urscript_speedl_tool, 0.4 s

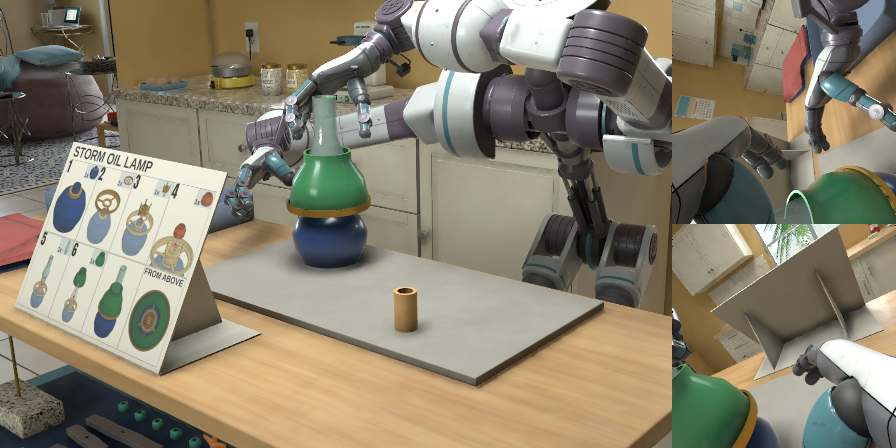R -114 450 1724, 58 45 -68, -76 0 -65, 119, tips 21 -33 140, 30 149 141, 6 149 142. L -23 305 1680, -14 74 -65, 98 3 -18, 106, tips 21 5 153, 34 -121 155, 10 -121 155. Camera 1418, -1 28 96, 100 4 0

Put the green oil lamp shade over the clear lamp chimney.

speedl(in_tool([0.000, 0.000, 0.000, 0.00, 0.00, 0.00]), a=5) # right
rq_move(0) # right
set_thumb([0.000, 0.000, 0.000]) # right
set_index([0.000, 0.000, 0.000]) # right
set_middle([0.000, 0.000, 0.000]) # right
speedl(in_tool([0.001, -0.004, -0.132, 0.00, 0.00, 0.00]), a=5) # left
rq_move(28) # left
set_thumb([0.000, 0.000, 0.000]) # left
set_index([0.000, 0.000, 0.000]) # left
set_middle([0.000, 0.000, 0.000]) # left
